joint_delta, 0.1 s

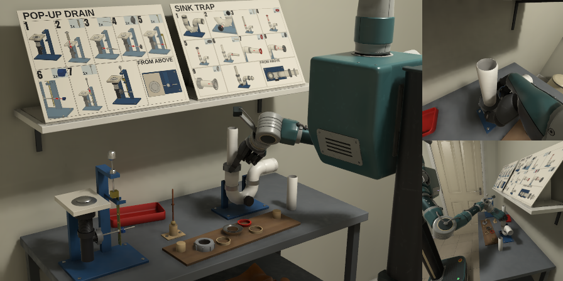R joints 33 35 -47 102 4 -77 115, 624 -148 163, 47 34 -81, 56 -83 -2, 30, tips 11 16 124, 16 77 126, 6 45 63, -10 43 56, -22 42 51. Torso joints 770. Base. Camera -657 998 757, 74 -61 -29, -64 -77 0

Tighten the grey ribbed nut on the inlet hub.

R499504500502502507495485t510527494i502472493m500500500r500500500l501499501 B500500500
